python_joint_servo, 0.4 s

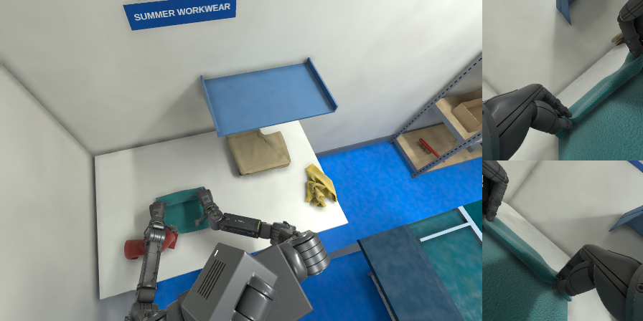R joints 15 13 -55 81 -50 -49 88, 532 -35 29, 52 4 -85, 85 -5 52, 1, tips 12 28 106, 14 41 105, 3 42 106, -11 39 102, -23 39 92. L joints 9 22 -31 81 -6 -12 35, 560 138 29, 48 -20 -85, -83 22 -52, 0, tips 12 -30 105, 19 -42 105, 1 -41 107, -11 -38 103, -24 -40 92. Torso joints 837. Base. Camera 88 32 1214, 39 -25 -88, -45 -89 6
right.servo_j([0.261, 0.232, -0.952, 1.419, -0.868, -0.849, 1.532])
right.gripper.move(0.001)
right.move_thumb(0.012, 0.028, 0.106)
right.move_index(0.014, 0.041, 0.105)
right.move_middle(0.003, 0.042, 0.106)
right.move_ring(-0.011, 0.039, 0.102)
right.move_little(-0.023, 0.039, 0.092)
left.servo_j([0.150, 0.389, -0.536, 1.421, -0.108, -0.207, 0.619])
left.gripper.move(0.000)
left.move_thumb(0.012, -0.030, 0.105)
left.move_index(0.019, -0.042, 0.105)
left.move_middle(0.001, -0.041, 0.107)
left.move_ring(-0.011, -0.038, 0.103)
left.move_little(-0.024, -0.040, 0.092)
torso.move(0.837)
base.move(0.000, 0.000, 0.000)

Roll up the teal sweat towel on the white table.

right.servo_j([0.261, 0.238, -0.948, 1.447, -0.769, -0.868, 1.457])
right.gripper.move(0.000)
right.move_thumb(0.014, 0.045, 0.100)
right.move_index(0.017, 0.035, 0.103)
right.move_middle(0.003, 0.041, 0.104)
right.move_ring(-0.012, 0.044, 0.103)
right.move_little(-0.025, 0.043, 0.093)
left.servo_j([0.179, 0.432, -0.594, 1.449, -0.049, -0.291, 0.630])
left.move_thumb(0.014, -0.046, 0.099)
left.move_index(0.017, -0.036, 0.102)
left.move_middle(0.003, -0.038, 0.104)
left.move_ring(-0.012, -0.043, 0.104)
left.move_little(-0.024, -0.045, 0.093)
